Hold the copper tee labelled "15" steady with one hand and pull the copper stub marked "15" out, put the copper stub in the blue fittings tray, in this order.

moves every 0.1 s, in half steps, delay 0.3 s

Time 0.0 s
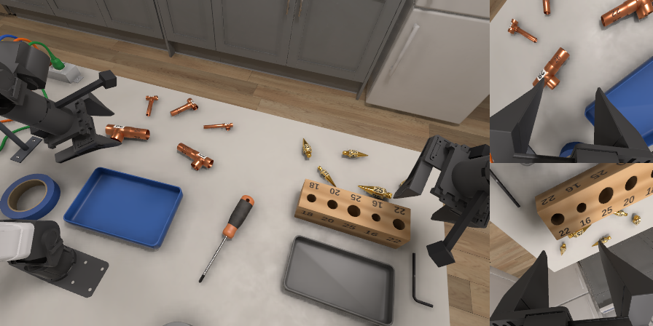C557 R575617300491593537416473548075 L426619351521590537533529410075

hold
L504500505503510503500
L508502514507524508500
L515502526514542514500
L523500541523562519497
L530498548529576523500
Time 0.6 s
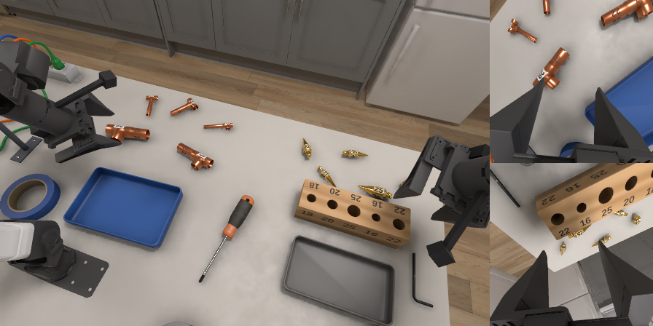C557 R575617300491593537416473548075 L426619351521590537533529410075

L533498551532586526500
L533498551534590527500
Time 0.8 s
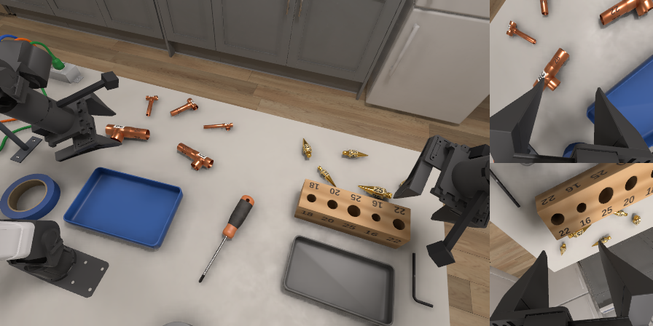C557 R575617300491593537416473548075 L426620352521591536527530408075

L533498549535592529500
L533498549535594529500
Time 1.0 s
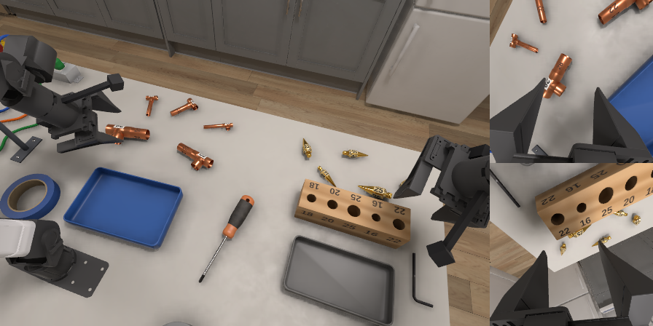C557 R575617300491593537416473548075 L428621355522590537512535407072

L533498549535594529497
L532500548533594530500
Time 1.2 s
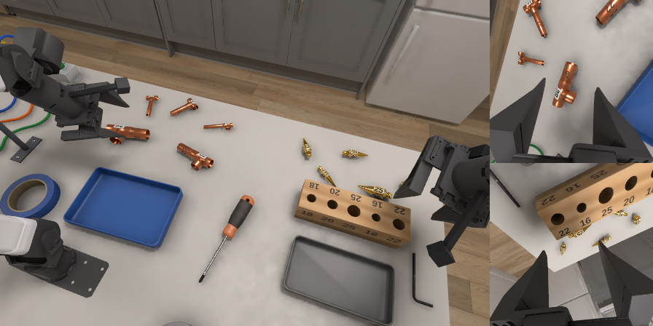C557 R575617300491593537416473548075 L430621359524589538492541409072

L531502546533594530500
L530504544533594530500
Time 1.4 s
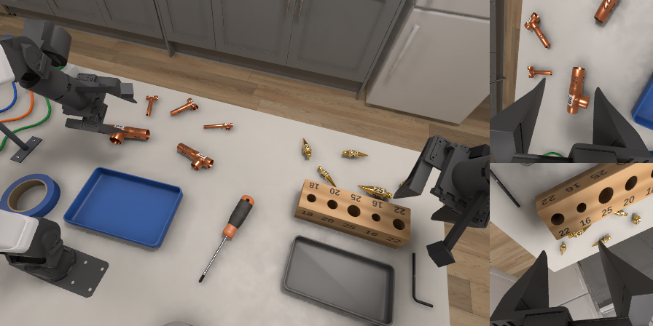C557 R575617300491593537416473548075 L432621362526588539472546416072

L530506544531594529500
L528506545531594529500
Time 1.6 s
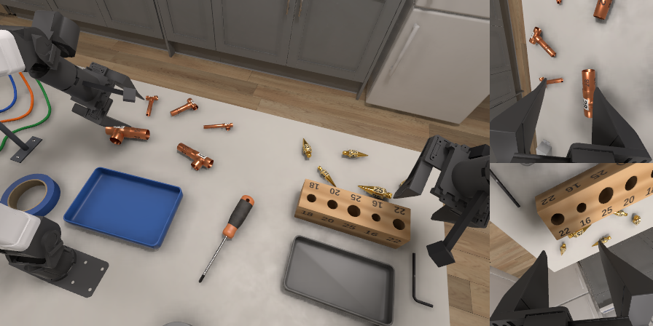C557 R575617300491593537416473548075 L435621366529587539452549427069

L528506543531594529496
L527508536529592529500
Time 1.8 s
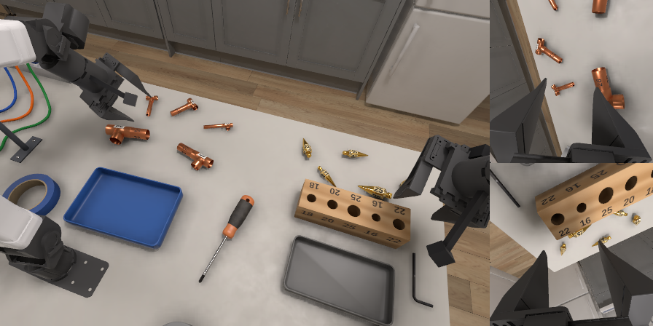C557 R575617300491593537416473548075 L437621370531587539435550442069

L526508533527592530500
L526510533528592532500
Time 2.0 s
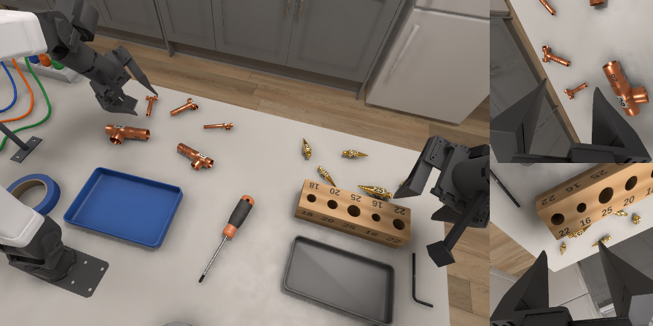C557 R575617300491593537416473548075 L440621374534586539422549461069

L527510535528592532500
L526512533526594533500
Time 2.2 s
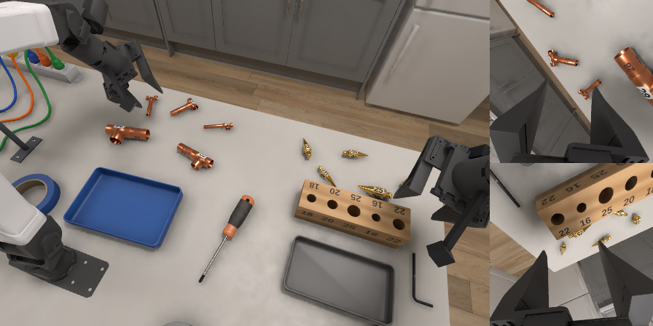C557 R575617300491593537416473548075 L442621378536585539413546481065

L524512533526594533497
L521514532525592531500
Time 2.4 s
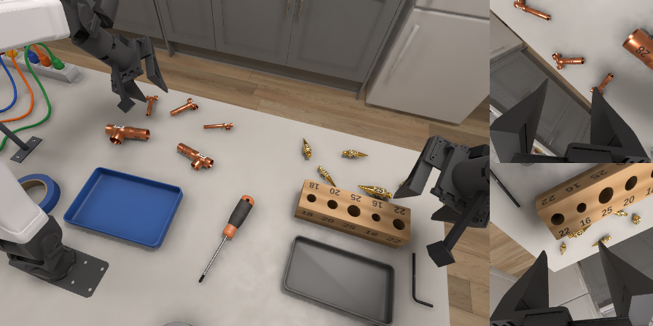C557 R575617300491593537416473548075 L445621381538585537408540502065

L521518531523590532500
L521530526523584530500
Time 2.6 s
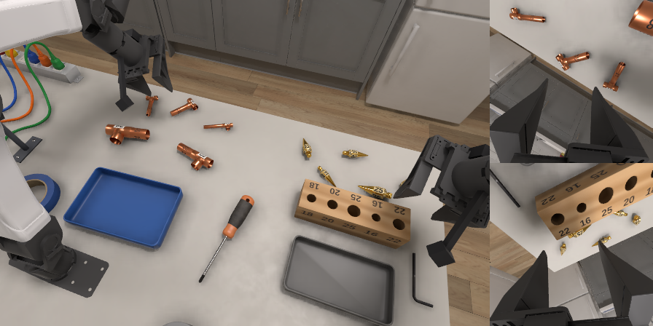C557 R575617300491593537416473548075 L448622384539585536408532524065

L521542520519578527500
L516552513516566524500
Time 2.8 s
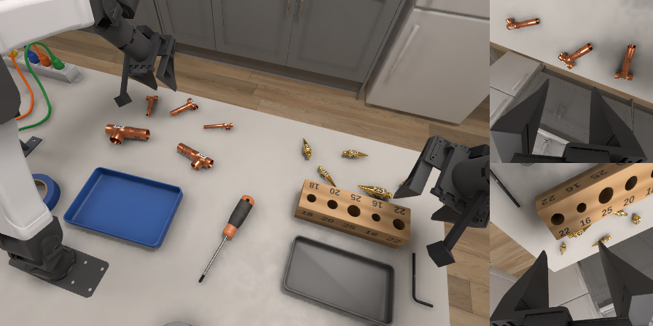C557 R575617300491593537416473548075 L450622388540585533413524544062

L513556512514554520500
L510546509512540515500
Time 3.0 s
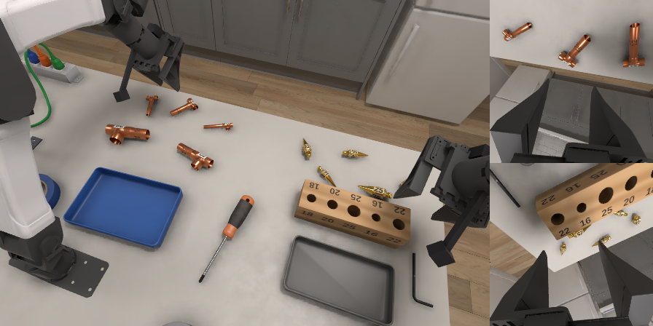C557 R575617300491593537416473548075 L452623391541586531422515561062

hold
L502516510509516505500
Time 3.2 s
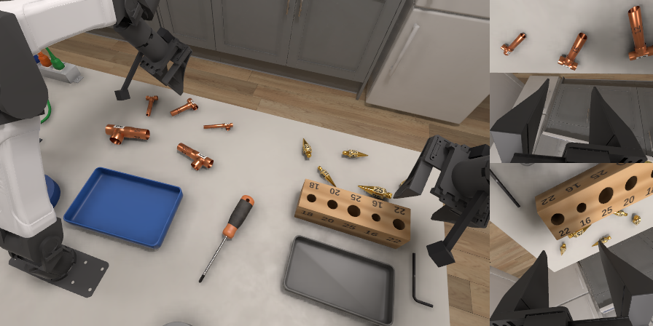C557 R575617300491593537416473548075 L454627392540587527433508573062

hold
L499504509
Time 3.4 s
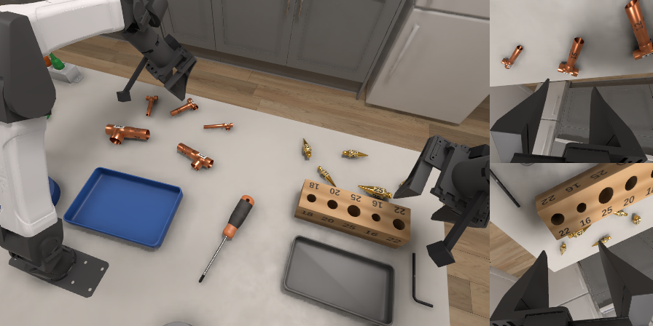C557 R575617300491593537416473548075 L455631391540588524441504581062

L506510509505502502500
L515522511505500502500
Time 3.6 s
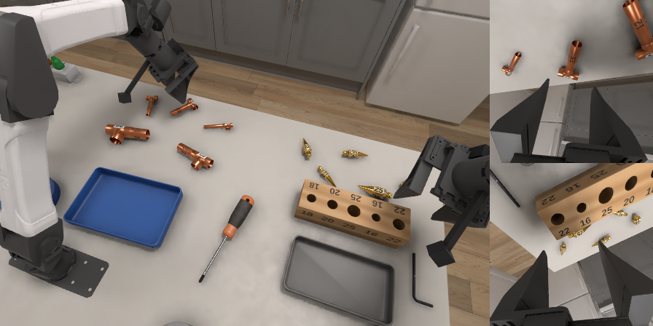C557 R575617300491593537416473548075 L455633392540589524445502583062

L527538515507496502500
L536550520509494501500
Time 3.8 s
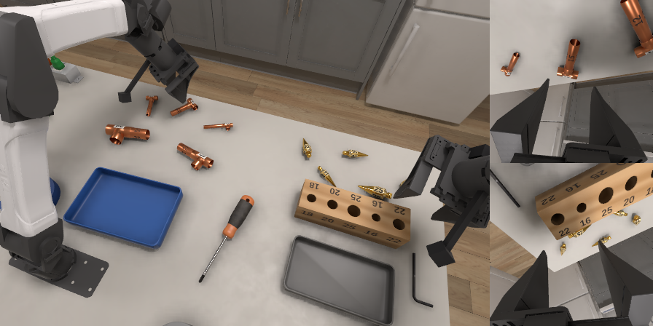C557 R575617300491593537416473548075 L455633392540588525446501584062

L537554524510492498500
L534550525510492498500
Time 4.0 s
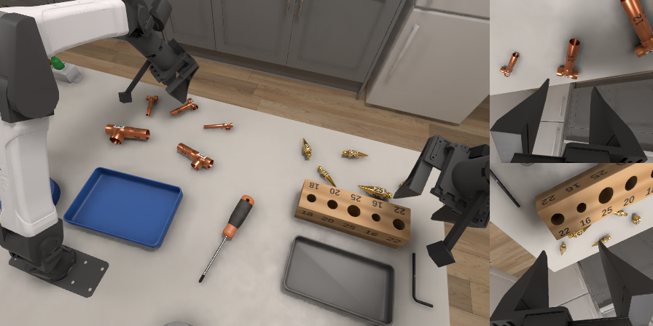C557 R575617300491593537416473548075 L456633392540588525446501584062

L526540526510492498500
L520532522
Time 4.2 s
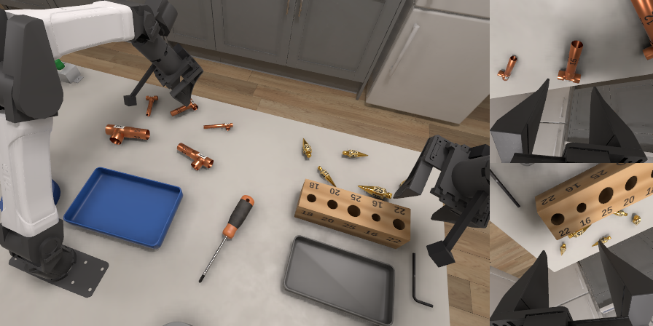C557 R575617300491593537416473548075 L458637392539588525446500584062

L512522519
hold
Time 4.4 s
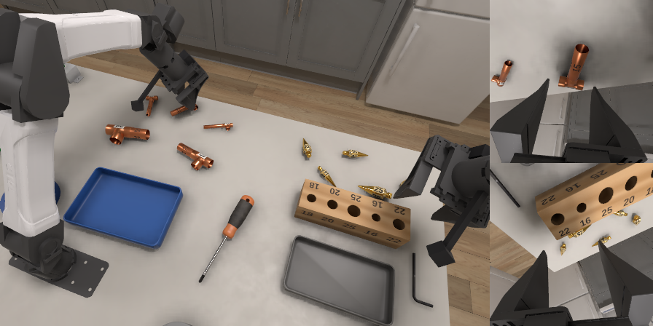C557 R575617300491593537416473548075 L461641393539588526446499584062

hold
L504508509504498499460
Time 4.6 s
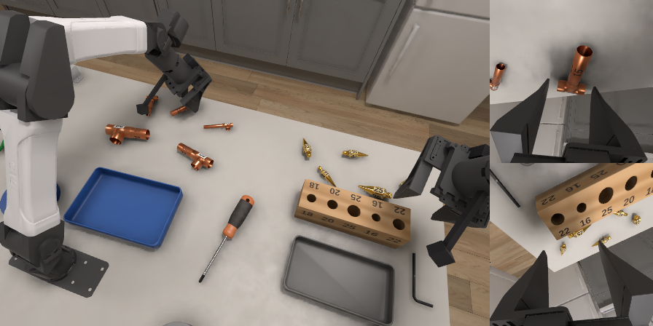C557 R575617300491593537416473548075 L462644394539588528445498583062

L504506509504498499460
L503506507502498499460
